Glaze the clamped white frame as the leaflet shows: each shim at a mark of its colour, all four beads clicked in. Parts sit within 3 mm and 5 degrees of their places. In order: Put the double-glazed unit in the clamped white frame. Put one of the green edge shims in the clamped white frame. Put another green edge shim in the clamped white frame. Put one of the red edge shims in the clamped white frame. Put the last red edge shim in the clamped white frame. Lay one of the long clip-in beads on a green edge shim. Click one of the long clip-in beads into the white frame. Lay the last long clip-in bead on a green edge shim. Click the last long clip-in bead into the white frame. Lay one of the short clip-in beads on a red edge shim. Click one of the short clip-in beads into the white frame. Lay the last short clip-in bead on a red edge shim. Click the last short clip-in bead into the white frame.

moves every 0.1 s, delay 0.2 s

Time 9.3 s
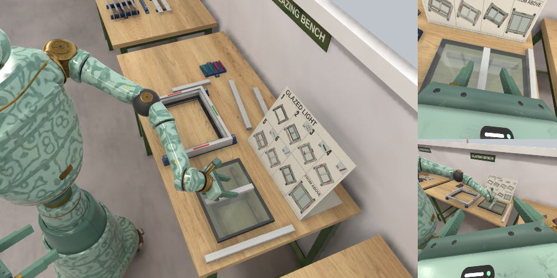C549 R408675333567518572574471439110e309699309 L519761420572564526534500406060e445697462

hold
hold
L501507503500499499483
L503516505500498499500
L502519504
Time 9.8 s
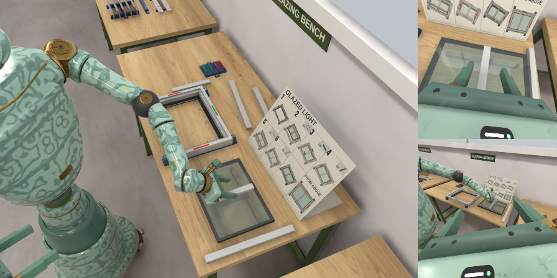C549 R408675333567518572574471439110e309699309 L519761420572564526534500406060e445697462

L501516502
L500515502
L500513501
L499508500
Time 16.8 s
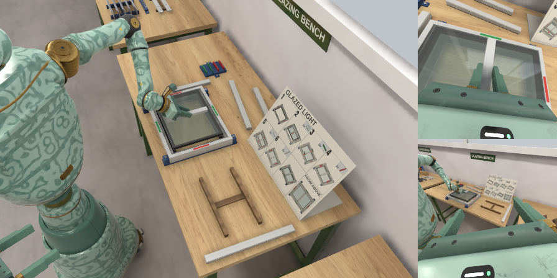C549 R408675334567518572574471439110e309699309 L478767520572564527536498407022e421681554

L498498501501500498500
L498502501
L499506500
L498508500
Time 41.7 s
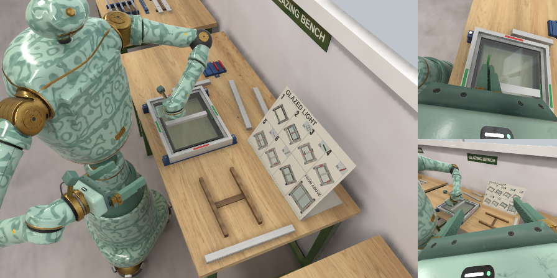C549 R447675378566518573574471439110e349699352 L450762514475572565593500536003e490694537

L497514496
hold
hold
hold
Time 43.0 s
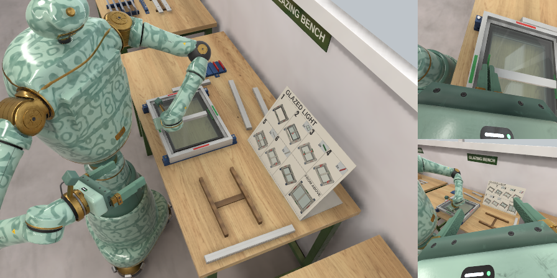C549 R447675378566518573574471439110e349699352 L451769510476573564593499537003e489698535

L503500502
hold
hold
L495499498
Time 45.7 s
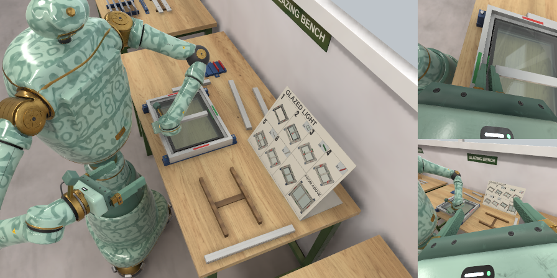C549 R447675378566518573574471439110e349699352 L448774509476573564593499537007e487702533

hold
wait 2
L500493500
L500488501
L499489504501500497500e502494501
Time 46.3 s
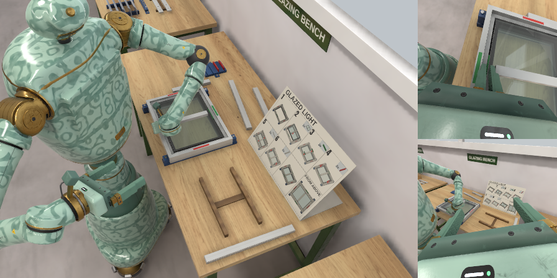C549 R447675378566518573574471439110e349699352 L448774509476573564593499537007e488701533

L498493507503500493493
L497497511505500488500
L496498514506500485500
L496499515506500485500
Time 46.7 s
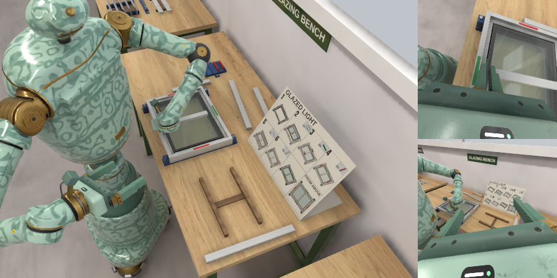C549 R447675378566518573574471439110e349699352 L448770511481573566593491537000e489699532

L497499514506500486500
L498502510504500490500
L499505506503500494500
L499508503
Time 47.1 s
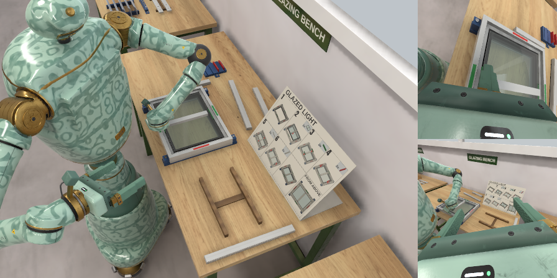C549 R447675378566518573574471439110e349699352 L447770517496569572588469535000e489697526

L499509501
L499506500
hold
hold
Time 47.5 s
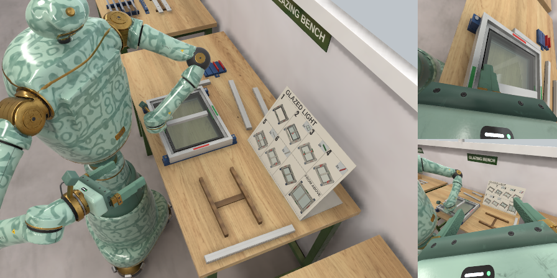C549 R447675378566518573574471439110e349699352 L446773518498568573587465535000e488699525

hold
L500501500
L500502500
L500503500
L500503501
L500500500
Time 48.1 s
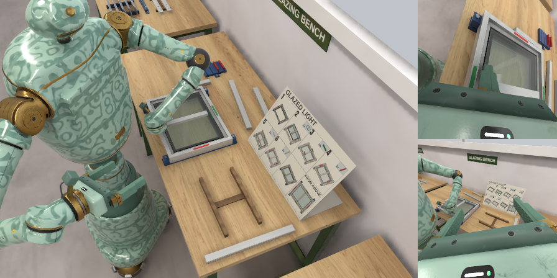C549 R447675378566518573574471439110e349699352 L447774518498568573587465535000e488700525

hold
hold
L499500501
hold
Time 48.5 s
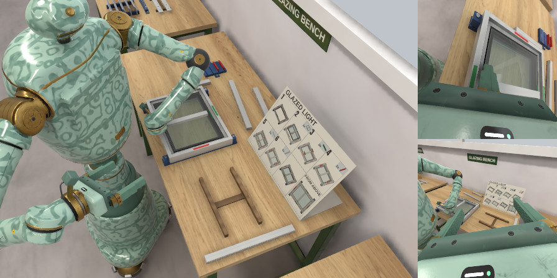C549 R447675378566518573574471439110e349699352 L447774518498568573587465535000e488700524

hold
hold
L500500500
L501500499
L501500498
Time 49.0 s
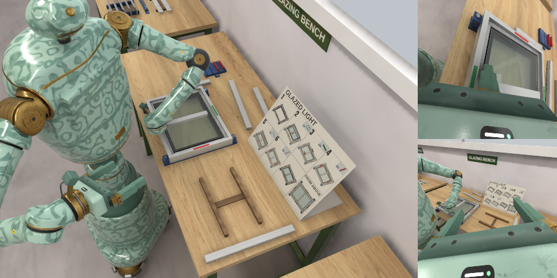C549 R447675378566518573574471439110e349699352 L446774518498568573587465535000e488700525

L501500498
hold
hold
L500498500
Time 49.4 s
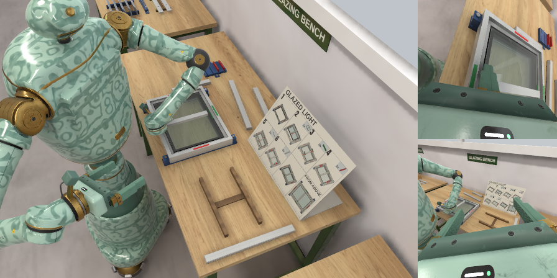C549 R447675378566518573574471439110e349699352 L447774517498568573587465535000e488700524

L500496500
hold
hold
hold
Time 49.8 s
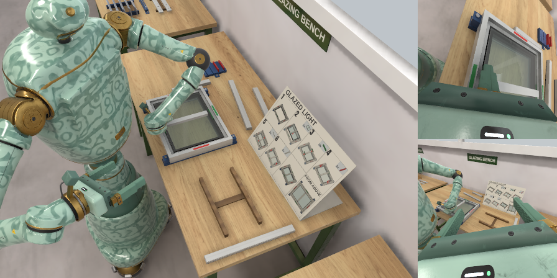C549 R447675378566518573574471439110e349699352 L447773517498568573587465535000e488699524

L500494500
L500489500500501500510
L500491497499501503508
L501495494497500507500
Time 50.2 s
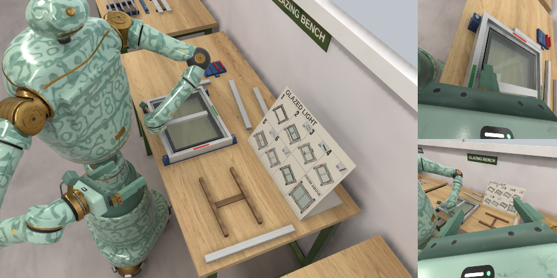C549 R447675378566518573574471439110e349699352 L447771517499568573587465534010e489697524

L502499491495499511500
L503500489494499513500
L502501488494500514500
L502500488495500513500
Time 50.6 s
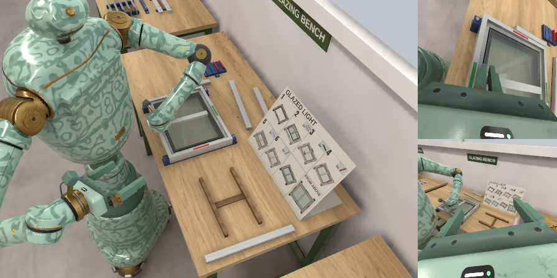C549 R447675378566518573574471439110e349699352 L448770513488572569591480536006e489697529

L502500491496500510500
L501500494497500507500
L500500498498500504500
hold
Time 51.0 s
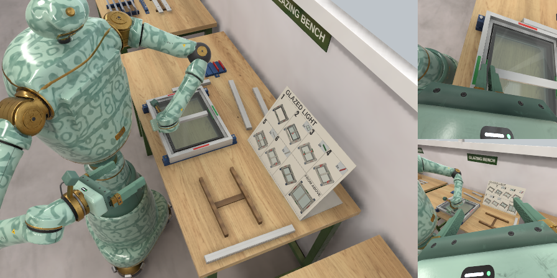C549 R447675378566518573574471439110e349699352 L448770509477573564593497536006e489698532

hold
hold
hold
L500489500e502495501
L501480502e504488504
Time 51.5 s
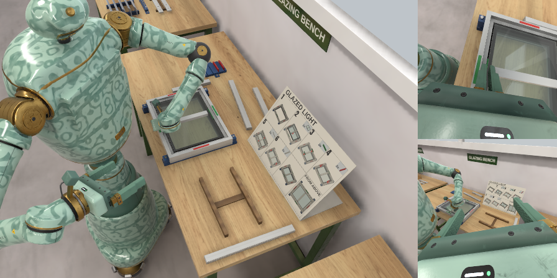C549 R447675378566518573574471439110e349699352 L448770509476573564593499537006e489698533

L509478515e505482518
L518482531501500500516e503481535
L525489542
L527497546
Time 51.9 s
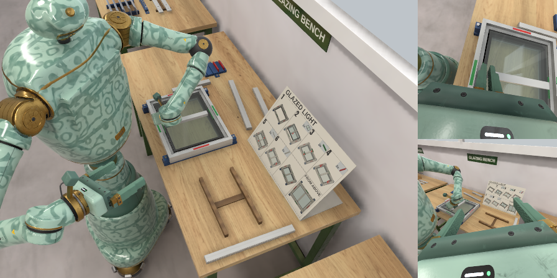C549 R447675377566518573574471439110e349699352 L452762515476573564593498536011e491692541

L528500548
L528500548
L528499548501500500500
L529499549e478494544
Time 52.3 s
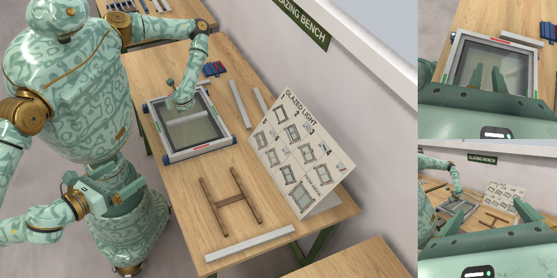C549 R447675378566518573574471439110e349699353 L464761534476573564593499537022e487687562

L529500549
L528500549501501500500
L528500548
L528499548501500500500
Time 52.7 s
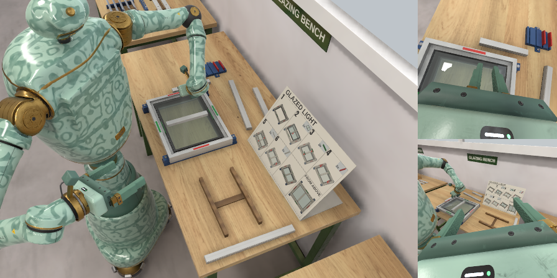C549 R447675378566518573574471439110e349699353 L477761554475573564593499537022e477684580

L529499548501500500500
L529500549
L528500549
L528500549501501500500
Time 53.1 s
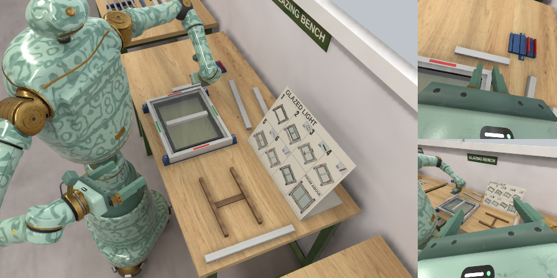C549 R447675378566518573574471439110e349699353 L489761574475573564593500537022e470681589

L529500548
L529499548
L529499548
L528500548
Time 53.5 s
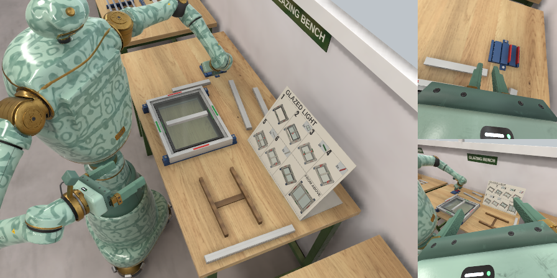C549 R447675378566518573574471439110e349699352 L502761594474572564593500537022e466681593

L528501547
L528504546501500500500
L523513537
L516522525
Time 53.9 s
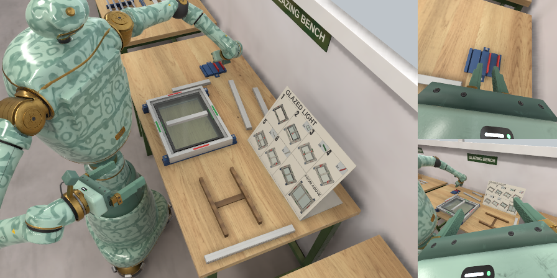C549 R447675378566518573574471439110e349699352 L514762614474572564593500538022e468683590

L509525514
L503523505
L501514501
hold
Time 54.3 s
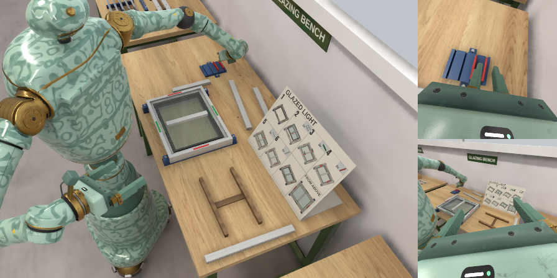C549 R447675378566518573574471439110e349699352 L519771621474572565593500538022e473691583

hold
hold
hold
L497505502500501500497
L495510505500501500497
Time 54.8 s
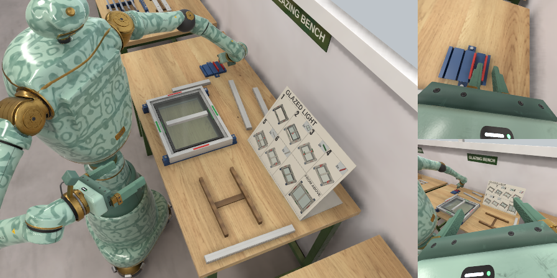C549 R447675378566518573574471439110e349699352 L519772621474572565593500537022e473692582

L495512506
L496512506
L497511505499501500500
L497509505
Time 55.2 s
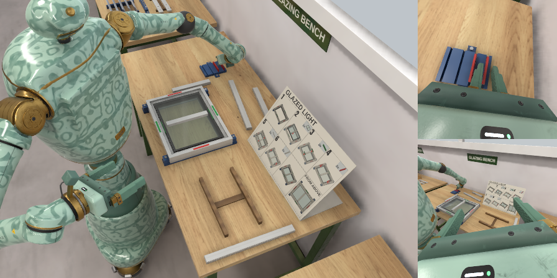C549 R447675378566518573574471439110e349699352 L517777623475572565593500536019e473695581

hold
L499501501
hold
L500500500500500500481
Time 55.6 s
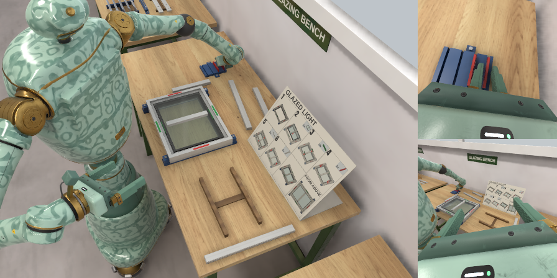C549 R447675378566518573574471439110e349699352 L516780625475572565593500536019e473696581

hold
hold
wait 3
L500493500
L500483500e499484509
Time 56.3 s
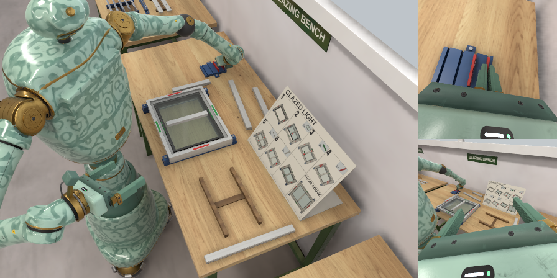C549 R447675378566518573574471439110e349699352 L516780625475572565593500536005e473696581

L500469500
L499461496500501500500
L496464482500505500500
L494473467500510500500
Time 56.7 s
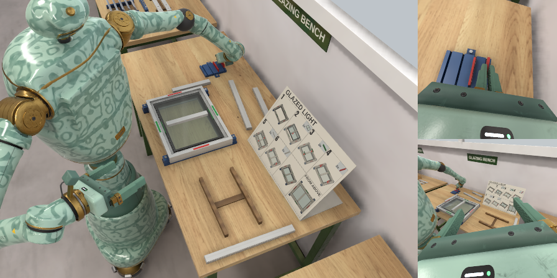C549 R447675378566518573574471439110e349699353 L517771624476572565594500535005e470687587

L492485455500515501500
L492495448500517501500
L491500445500517501500
L491501444500517501500
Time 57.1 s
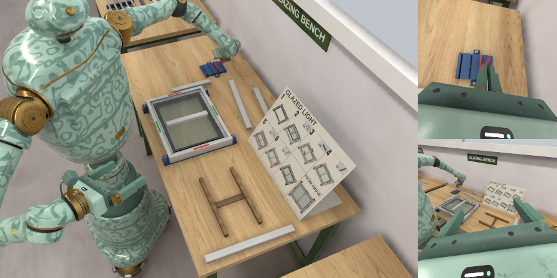C549 R447675378566518573574471439110e349699353 L514761609488572568598500518005e464680594

L491500444500518500500
L491501443500518500500
L491501444500518501500
L491501443500518501500e518506483
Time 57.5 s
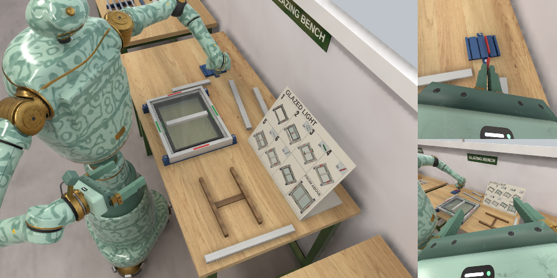C549 R447675378566518573574471439110e349699353 L509761586506572569600499492005e466682592

L491501443499518500500
L491500443499517500500
L490500444500517501500
L491500444500518500500
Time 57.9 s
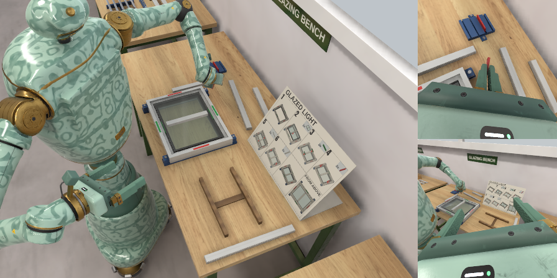C549 R447675378566518573574471439110e349699352 L505761562524572565594499466005e474685584

L490501442499518500500
L490501443499518500500
L490500443500518500500
L490500442500518500500
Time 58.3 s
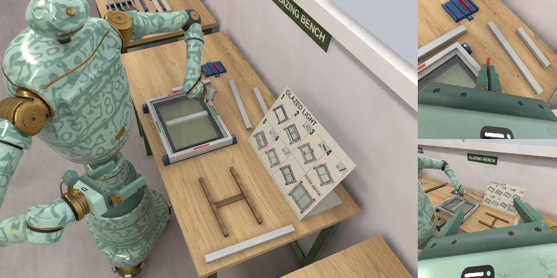C549 R447675378566518573574471439110e349699352 L500761538540572557582500443005e482690570

L490500442500518501500
L490500442499518501500
L489500442499518500500
L489500443499518500500
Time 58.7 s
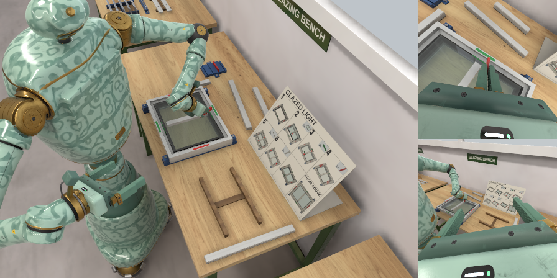C549 R447675378566518573574471439110e349699352 L496761514553572545564500423005e488694550

L489502446500517500500
L490506450500516500500
L493513468499510500500
L497518486499505500500
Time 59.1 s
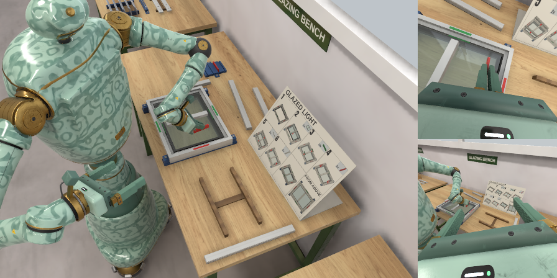C549 R447675378566518573574471439110e349699352 L491762490563571530543501410005e489699531

L499514497
hold
hold
hold
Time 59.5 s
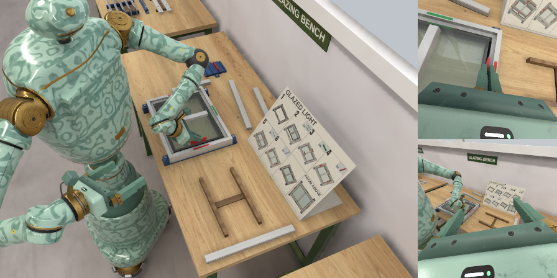C549 R447675378566518573574471439110e349699352 L490767484565572525536500407005e487703529

hold
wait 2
L501502501
L502505502500500499500
L502506502
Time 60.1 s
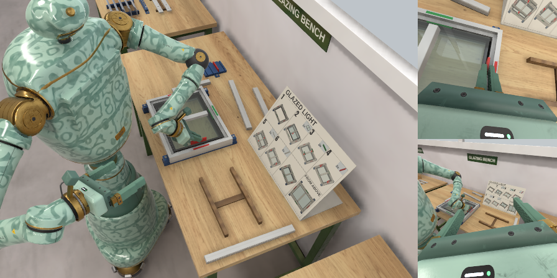C549 R447675378566518573574471439110e349699352 L490767484565572525536500407005e487703529

L501505501
L500503501
hold
hold
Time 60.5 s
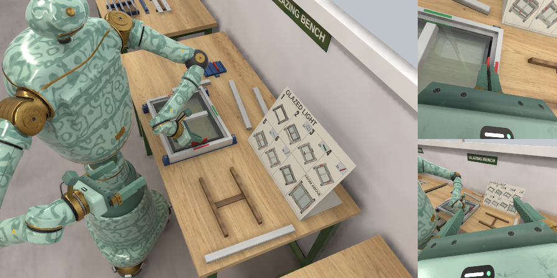C549 R447675378566518573574471439110e349699352 L490770484566571525537500407005e486705530

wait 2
L499500499
L499501499
L499502499499500499500
L499503500
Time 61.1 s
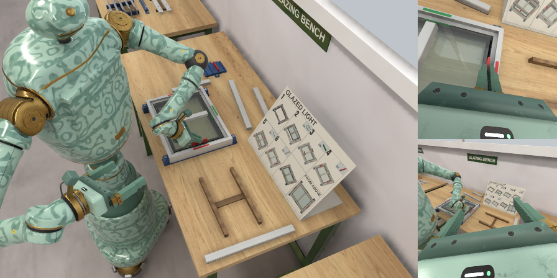C549 R447675378566518573574471439110e349699352 L490770484566571525537500407005e486705530

L499504500
L499505500
L499505500e497506503
L499504501
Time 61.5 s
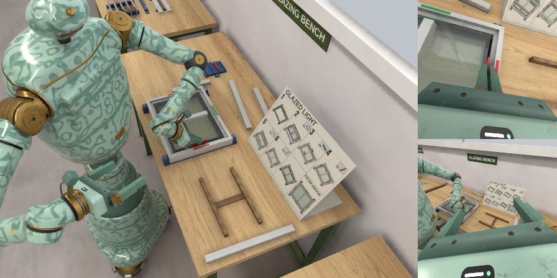C549 R447675378566518573574471439110e349699352 L490772484566571525537498407005e485706529

L500503501
hold
L500500500500500500510
L500500500500500500505
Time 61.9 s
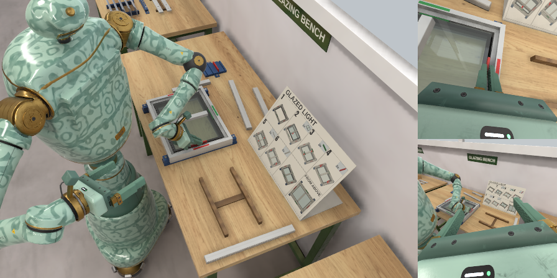C549 R447675378566518573574471439110e349699352 L490773484566571525536498407005e484708530

hold
hold
hold
hold
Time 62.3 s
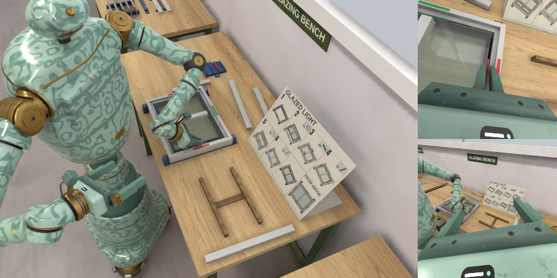C549 R447675378566518573574471439110e349699353 L490773484566571525536498407009e484708530

hold
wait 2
L500492500
L500484500
L500475501
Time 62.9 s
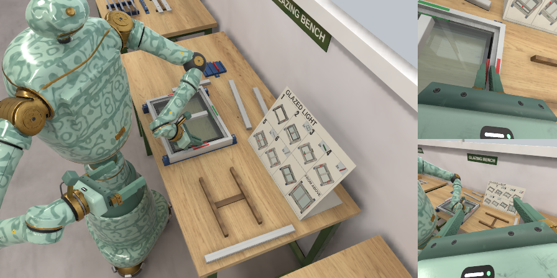C549 R447675378566518573574471439110e349699352 L490773484566571525536498407009e485707530

L501471506500498500500e512472499
L504477524500492500500e514467509
L508487544501486500513
L509495556501482501500
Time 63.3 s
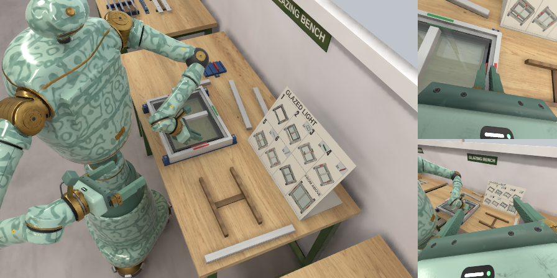C549 R447675378566518573574471439110e349699353 L490763486566571525538498408009e489697532

L509498559501481501500
L509500559501481500500
L509500558501481500500
L508500558501480500500
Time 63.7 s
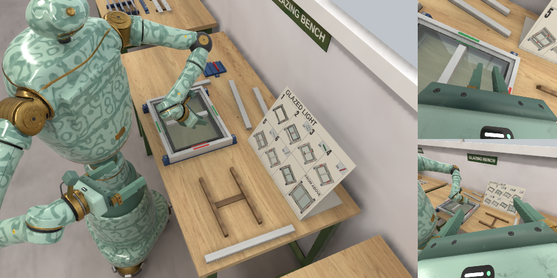C549 R447675378566518573574471439110e349699353 L494761509557571541560499420022e490691549

L508500558500481500500
L508499557500481500500
L507499558501481500500
L507499557501481500500
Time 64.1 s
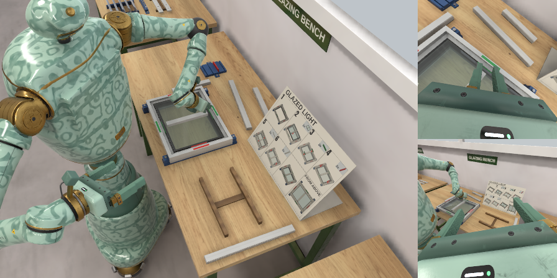C549 R447675378566518573574471439110e349699353 L499761533543572555580499439022e484687568

L507499555501482500500
L507499555500482500500
L507500556500481500500
L507499556500481500500
